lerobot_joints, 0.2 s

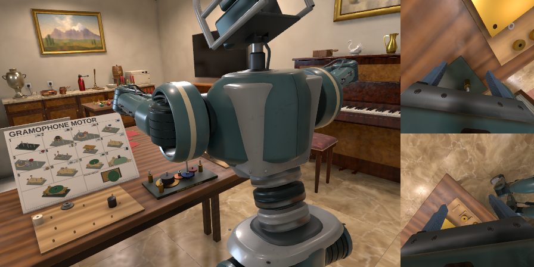R joints 121 71 -125 111 -84 90 -30, 385 -378 939, -10 -10 -99, -92 39 5, 96. L joints 95 9 -107 85 95 -67 32, 463 -38 868, 5 -10 -99, -69 -72 4, 90. Torso joints 361. Base. Camera -481 416 1272, 86 -42 -28, -46 -89 -6
{"right_j1.pos": 121.0, "right_j2.pos": 71.3, "right_j3.pos": -124.9, "right_j4.pos": 111.2, "right_j5.pos": -84.2, "right_j6.pos": 89.7, "right_j7.pos": -30.5, "right_grip.pos": 87, "left_j1.pos": 94.7, "left_j2.pos": 8.8, "left_j3.pos": -107.3, "left_j4.pos": 85.4, "left_j5.pos": 94.8, "left_j6.pos": -67.5, "left_j7.pos": 32.1, "left_grip.pos": 82, "t1.pos": 361.0, "forward.pos": 0.0, "left.pos": 0.0, "turn_left.pos": 0.0}

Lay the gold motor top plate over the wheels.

{"right_j1.pos": 114.5, "right_j2.pos": 65.5, "right_j3.pos": -121.5, "right_j4.pos": 102.0, "right_j5.pos": -82.4, "right_j6.pos": 88.8, "right_j7.pos": -10.7, "right_grip.pos": 87, "left_j1.pos": 93.2, "left_j2.pos": 7.7, "left_j3.pos": -105.4, "left_j4.pos": 80.0, "left_j5.pos": 94.8, "left_j6.pos": -66.1, "left_j7.pos": 19.5, "left_grip.pos": 87, "t1.pos": 361.4, "forward.pos": -0.2, "left.pos": 0.1, "turn_left.pos": 0.0}
